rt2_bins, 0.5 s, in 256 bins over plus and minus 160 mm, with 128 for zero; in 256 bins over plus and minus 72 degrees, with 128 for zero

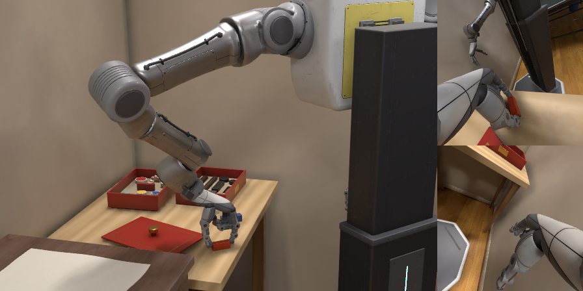R 224 -245 766, -12 -6 -99, 93 35 -13, 104, tips 9 -10 133, 25 112 135, 7 113 135, -11 113 131. L 160 322 824, -10 0 -99, 14 99 -1, 30, tips 13 -17 134, 16 -78 135, 7 -47 80, -11 -43 71. Base. Camera -1106 1040 1519, 83 -47 -29, -50 -87 -2

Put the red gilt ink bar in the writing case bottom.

0 128 128 128 128 128 128 0 128 128 128 128 128 128 128 128 128 128 128 128 141 121 160 129 128 133 222 129 121 127 128 134 127 128 128 124 128 128 124 128 128 128
